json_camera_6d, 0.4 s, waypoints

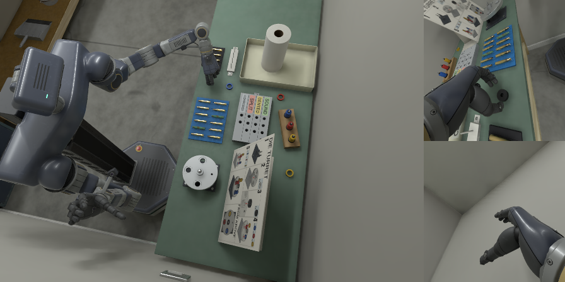R -279 184 712, 73 20 -66, -57 -36 -74, 96, tips 15 -12 123, 21 106 124, 4 106 125, -13 107 122, -28 104 102. L -17 -324 1417, 6 34 94, -25 -91 34, 47, tips 15 -16 124, 23 -78 125, 6 -78 125, -10 -40 66, -21 -39 60. Base. Camera 1271, -6 -33 -94
{"right": {"position": [-0.279, 0.184, 0.712], "rotation": [0.390, -0.909, 0.148, -0.566, -0.363, -0.740], "gripper": 0.096, "thumb": [0.015, -0.012, 0.123], "index": [0.021, 0.106, 0.124], "middle": [0.004, 0.106, 0.125], "ring": [-0.013, 0.107, 0.122], "little": [-0.028, 0.104, 0.102]}, "left": {"position": [-0.017, -0.324, 1.417], "rotation": [-0.967, 0.252, -0.026, -0.245, -0.907, 0.341], "gripper": 0.047, "thumb": [0.015, -0.016, 0.124], "index": [0.023, -0.078, 0.125], "middle": [0.006, -0.078, 0.125], "ring": [-0.010, -0.040, 0.066], "little": [-0.021, -0.039, 0.060]}, "base": [0.000, 0.000, 0.000]}

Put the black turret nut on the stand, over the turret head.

{"right": {"position": [-0.279, 0.184, 0.712], "rotation": [0.390, -0.909, 0.146, -0.566, -0.362, -0.741], "gripper": 0.096, "thumb": [0.015, -0.012, 0.123], "index": [0.021, 0.106, 0.124], "middle": [0.004, 0.106, 0.125], "ring": [-0.013, 0.107, 0.122], "little": [-0.028, 0.104, 0.102]}, "left": {"position": [-0.014, -0.315, 1.444], "rotation": [-0.967, 0.252, -0.025, -0.245, -0.907, 0.341], "gripper": 0.037, "thumb": [0.015, -0.025, 0.124], "index": [0.023, -0.074, 0.125], "middle": [0.006, -0.075, 0.125], "ring": [-0.010, -0.040, 0.065], "little": [-0.021, -0.039, 0.059]}, "base": [0.000, 0.000, 0.000]}
